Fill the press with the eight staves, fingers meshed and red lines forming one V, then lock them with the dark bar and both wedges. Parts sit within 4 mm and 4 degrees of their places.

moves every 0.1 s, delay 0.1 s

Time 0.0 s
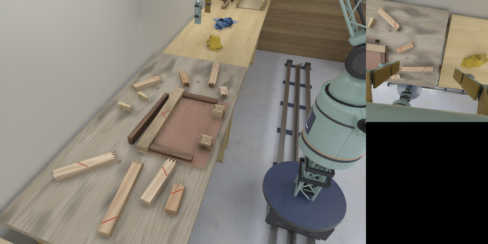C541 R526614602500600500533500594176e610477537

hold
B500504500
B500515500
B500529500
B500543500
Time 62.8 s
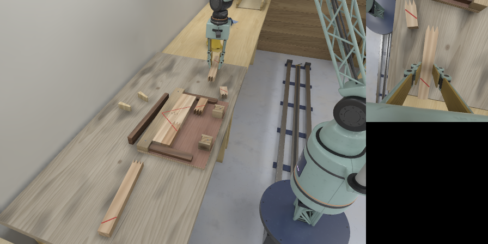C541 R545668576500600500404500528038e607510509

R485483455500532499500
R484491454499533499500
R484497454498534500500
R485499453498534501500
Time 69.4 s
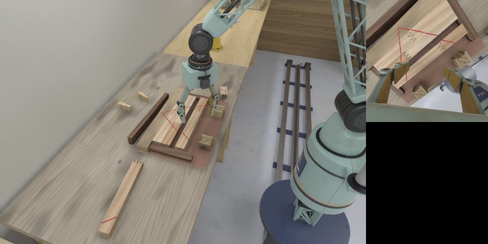C541 R516669462499600500589501545129e597499451

R515508514501462499500
R514511514500464499500
R513515512500468499500
R509519509501478500500
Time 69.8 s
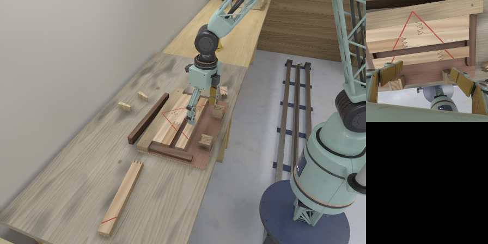C541 R522673468500600499553501585160e598498454

R505522504501489500500
R498520503
R494514503
R490507504
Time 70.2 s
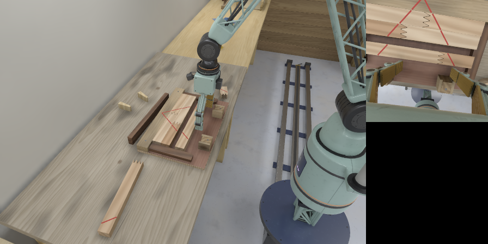C541 R524681471500600499533501594160e593501457

R488502504
R487500505
R488500504
R492500503
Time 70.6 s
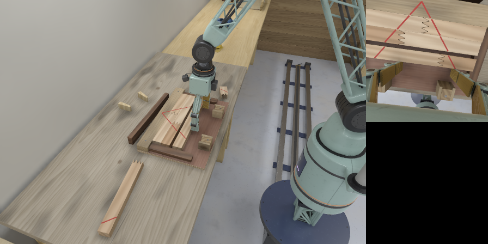C541 R520683473500600500533500594160e589504458

R496500501
hold
hold
R502494499
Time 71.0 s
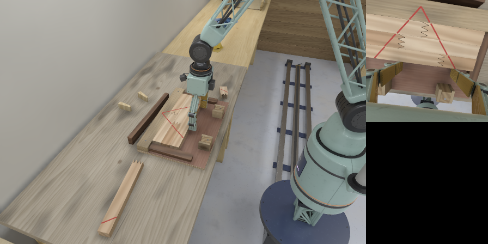C541 R518683473500600500534500594160e588504458

R504487499
R505473500
R504465503500503500460
R510463514500509500460
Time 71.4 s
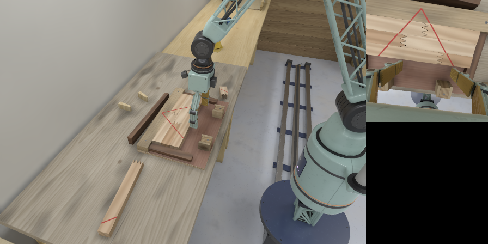C541 R519679473500600500534500594160e593501457

R517470528500517499460
R525481542500525499460
R530491551500531499460
R534499555500533499460
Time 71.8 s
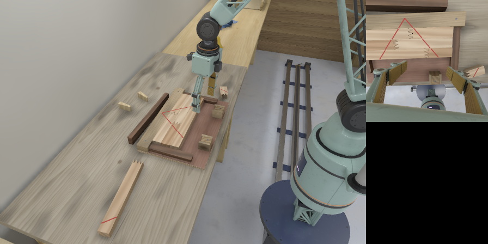C541 R525664484499600500554500584130e605496460

R534503556500534499460
R534503556501534499464
R533504556502533498500
R533505554502533498500
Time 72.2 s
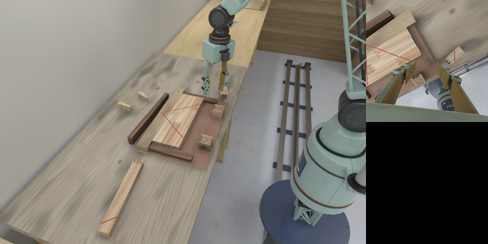C541 R539664507499600498587502549072e612495471

R532507552502531498500
R527510544503526498500
R521513533503520498500
R512514519503512498500
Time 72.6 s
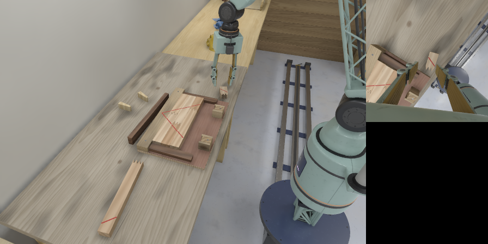C541 R551667528499600498600502507065e616496482

R506513508502505499500
R501509502502501499500
hold
hold
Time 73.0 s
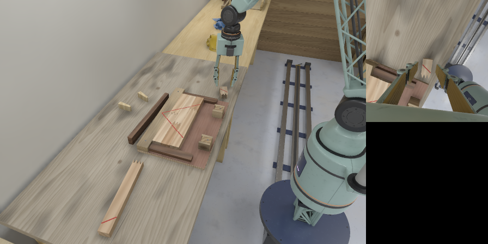C541 R554672533499600499600500495065e614498486

hold
R500504500
R500509500
R500516500
